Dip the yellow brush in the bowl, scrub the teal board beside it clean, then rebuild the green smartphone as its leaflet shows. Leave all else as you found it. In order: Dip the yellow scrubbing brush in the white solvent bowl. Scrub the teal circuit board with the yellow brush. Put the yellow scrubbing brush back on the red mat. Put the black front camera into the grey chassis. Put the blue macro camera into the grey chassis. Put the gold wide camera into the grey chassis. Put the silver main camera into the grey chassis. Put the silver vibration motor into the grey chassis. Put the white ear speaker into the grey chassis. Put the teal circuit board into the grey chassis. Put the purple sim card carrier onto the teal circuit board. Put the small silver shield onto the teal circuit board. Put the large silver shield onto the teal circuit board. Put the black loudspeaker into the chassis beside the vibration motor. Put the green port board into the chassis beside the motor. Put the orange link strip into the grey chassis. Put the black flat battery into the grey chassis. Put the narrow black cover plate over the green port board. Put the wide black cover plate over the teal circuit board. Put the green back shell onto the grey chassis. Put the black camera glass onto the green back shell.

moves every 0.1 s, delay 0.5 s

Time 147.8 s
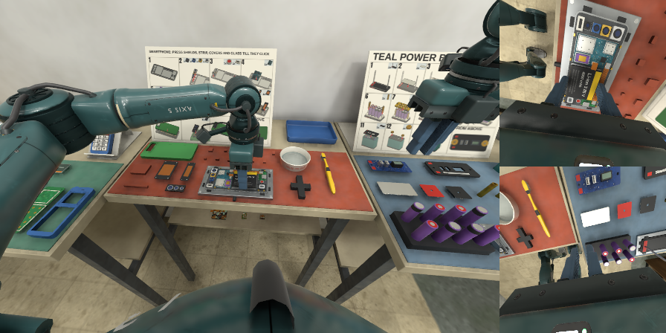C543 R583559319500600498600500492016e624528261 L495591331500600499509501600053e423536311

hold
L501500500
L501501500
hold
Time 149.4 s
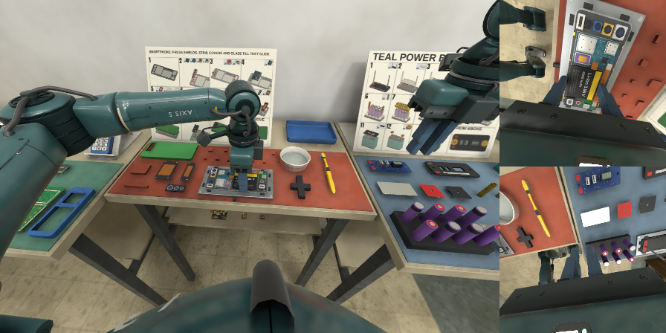C543 R583559319500600499600500492016e624528261 L495592331501600499509501600057e423537311

L479482506
L464491510
L454498513
L451500514
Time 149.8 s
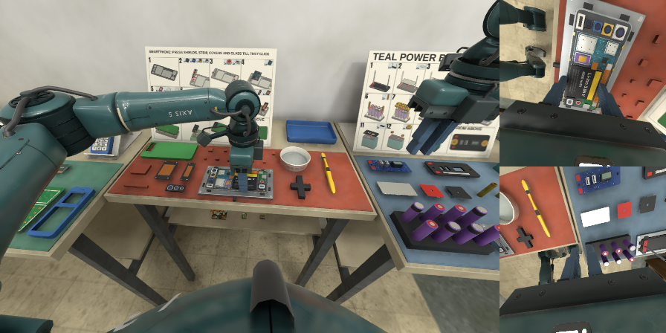C542 R585558325500600498600500494016e627527268 L497591335501600499507501600057e425536313

L451500514
L452500514
L453500513
L459501511
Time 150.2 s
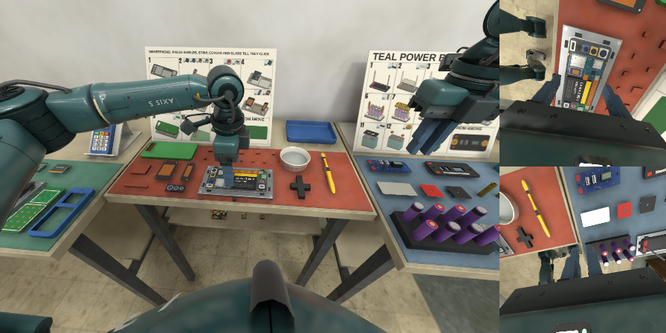C542 R585558325500600498600500494016e627527268 L484586338500600499507501600085e415534310

L472506508
L485511504
L494510502
hold
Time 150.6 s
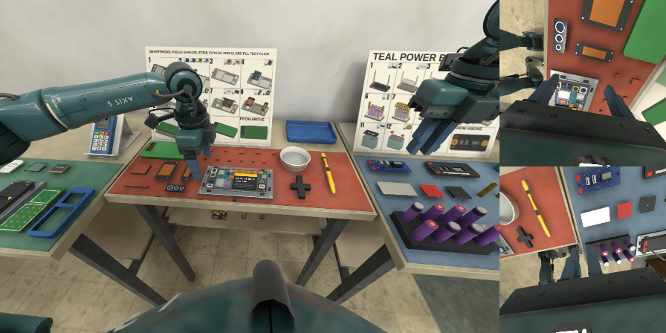C542 R585558325500600498600500494016e627527268 L464586343501600499508501600085e402535303

hold
hold
hold
hold
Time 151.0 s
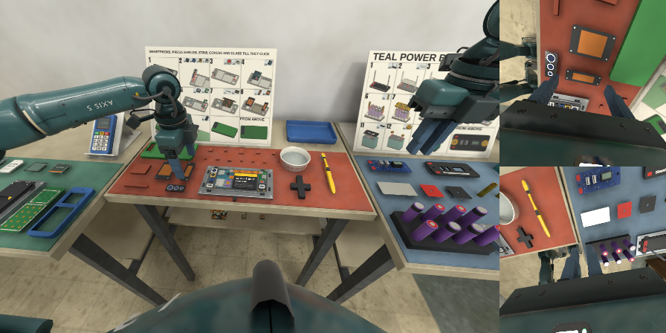C543 R583559319500600498600500492016e624528261 L454590342501600499509501600085e395537297

hold
L500505500500500500495
L499509500
L499512500
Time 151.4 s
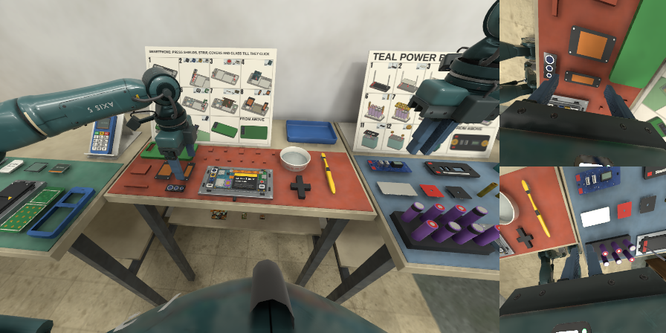C542 R585558325500600498600500494016e627527268 L456589346500600499507501600085e397537299

L499511500
L500508500e499500500
hold
hold
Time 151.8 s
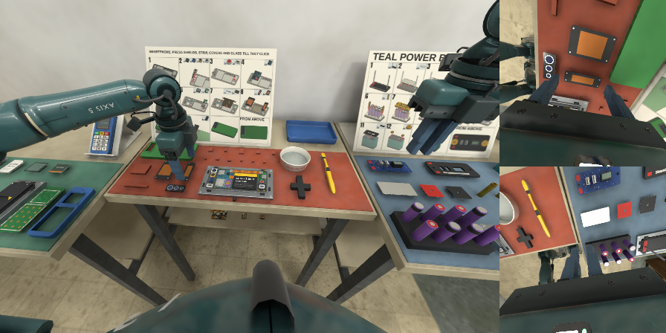C542 R585558325500600498600500494016e627527268 L456591346500600499507501600080e397538299

hold
hold
L500500500500500500494
hold
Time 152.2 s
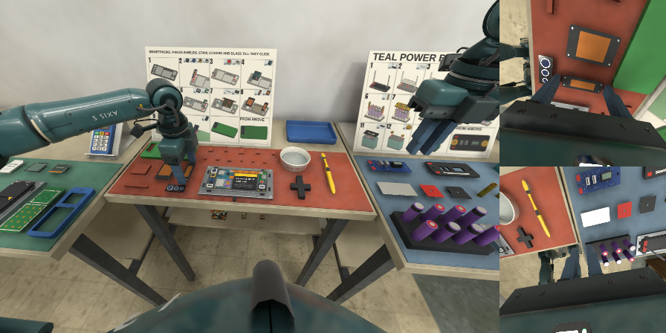C543 R583559319500600499600500492016e624528261 L454595343500600499509501600080e395539297

hold
hold
L500500500500500500497
hold
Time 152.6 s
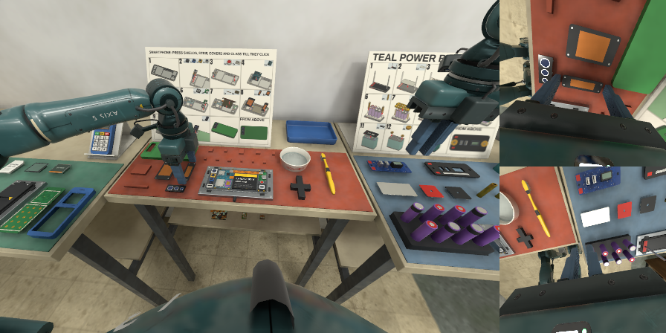C543 R583559319500600498600500492016e624528261 L454595343500600499509501600076e395539297

hold
hold
L501488499
L505477498
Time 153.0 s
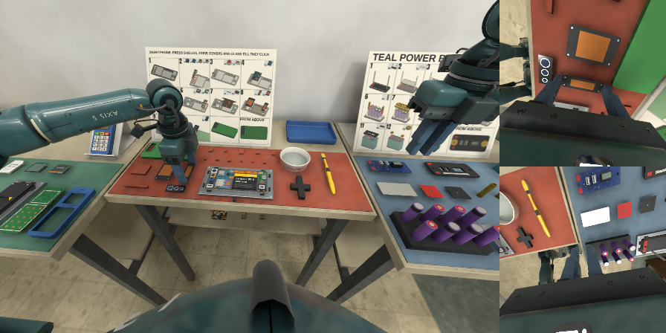C543 R583559319500600498600500492016e624528261 L454595343500600499509501600074e395539297

L520478496
L536488493
L548496490
L552499489
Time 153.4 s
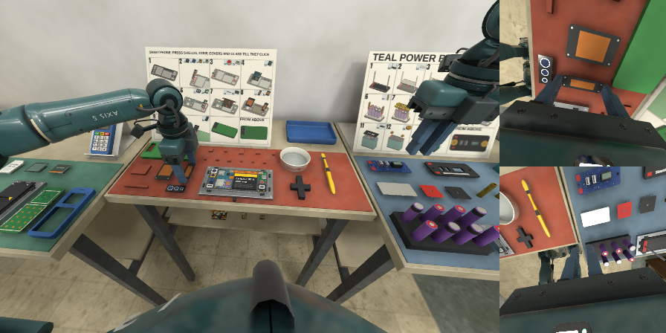C543 R583559319500600498600500492016e624528261 L454594342500600499509501600073e395539297

L554500489
L554500489e539497517
L553500489e542494515
L553500489500500499500e544495513
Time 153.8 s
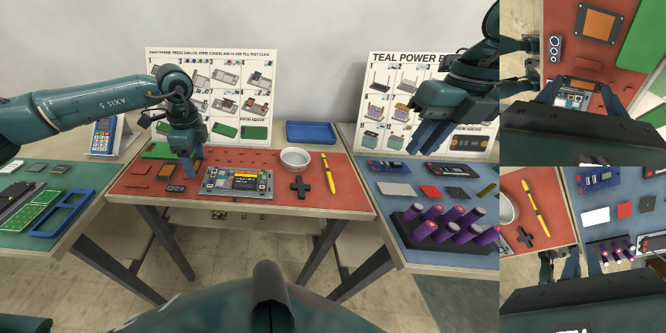C543 R583559319500600498600500492016e624528261 L467587340500600499509501600073e402536302

L548500490e541499510
L540501492
L526507495
L514511497
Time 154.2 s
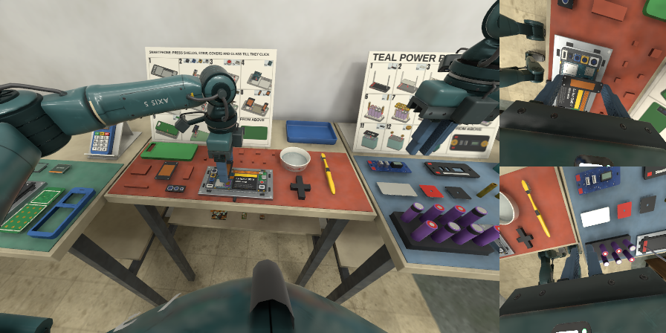C542 R585559325500600498600500494016e627528268 L491587339500600499507501600073e421534312

L505509499
hold
hold
hold
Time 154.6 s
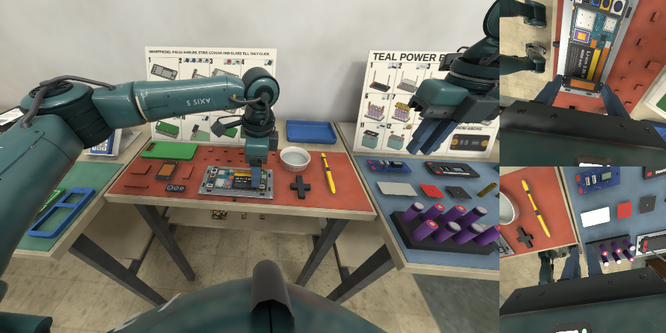C542 R585558325500600499600500494016e627527268 L507588336500600499507501600073e435534315

hold
hold
hold
L500501500
